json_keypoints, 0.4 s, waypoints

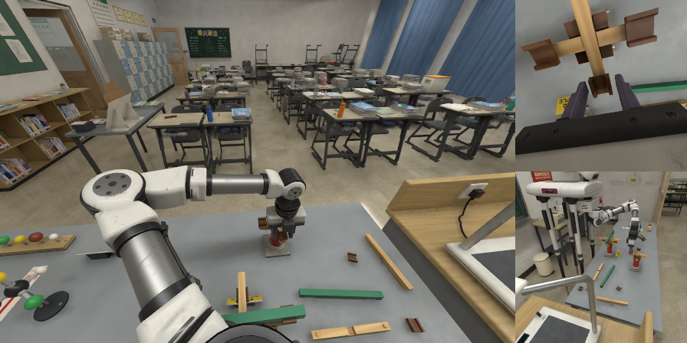R 585 -131 169, -1 0 -100, -2 -100 0, 44. Base. Camera 257 -10 682, 80 -9 -59, -11 -99 0
{"arm": {"points": [585.9, -131.3, 288.8, 585.8, -99.1, 168.8, 584.8, -163.4, 168.8]}, "base": [0.0, 0.0, 0.000]}

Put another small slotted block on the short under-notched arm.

{"arm": {"points": [585.2, -132.3, 321.9, 585.2, -96.1, 201.9, 584.1, -168.4, 201.9]}}
